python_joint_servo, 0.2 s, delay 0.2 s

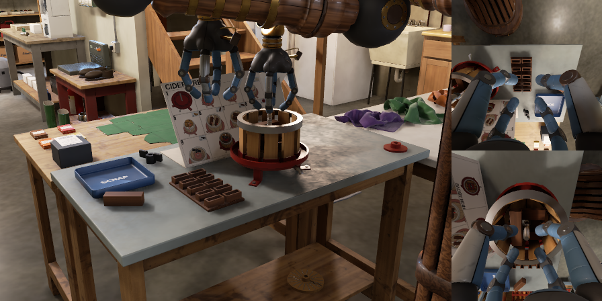R joints 26 94 -97 110 90 -82 -46, 590 4 224, 1 0 -100, -65 76 -1, 56, tips 0 -38 178, 37 0 179, 0 37 179, -38 0 179. L joints 71 97 -83 133 100 -90 12, 497 305 328, 0 0 -100, -64 77 0, 56, tips 0 38 178, 38 0 179, 0 -38 178, -38 1 178. Torso joints 404. Camera -432 1005 605, 73 -58 -35, -63 -78 -1
right.servo_j([0.454, 1.636, -1.695, 1.927, 1.578, -1.432, -0.805])
right.gripper.move(0.056)
right.move_thumb(0.000, -0.038, 0.178)
right.move_index(0.037, 0.000, 0.179)
right.move_middle(0.000, 0.037, 0.179)
right.move_ring(-0.038, 0.000, 0.179)
left.servo_j([1.245, 1.699, -1.444, 2.314, 1.750, -1.578, 0.205])
left.gripper.move(0.056)
left.move_thumb(0.000, 0.038, 0.178)
left.move_index(0.038, 0.000, 0.179)
left.move_middle(0.000, -0.038, 0.178)
left.move_ring(-0.038, 0.001, 0.178)
torso.move(0.404)

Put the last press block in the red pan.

right.servo_j([0.545, 1.648, -1.674, 2.000, 1.595, -1.440, -0.833])
right.gripper.move(0.055)
right.move_thumb(0.000, -0.037, 0.179)
left.servo_j([1.253, 1.662, -1.515, 2.257, 1.677, -1.557, 0.246])
left.gripper.move(0.068)
left.move_thumb(0.000, 0.044, 0.178)
left.move_index(0.044, 0.000, 0.179)
left.move_middle(0.000, -0.044, 0.178)
left.move_ring(-0.044, 0.000, 0.178)
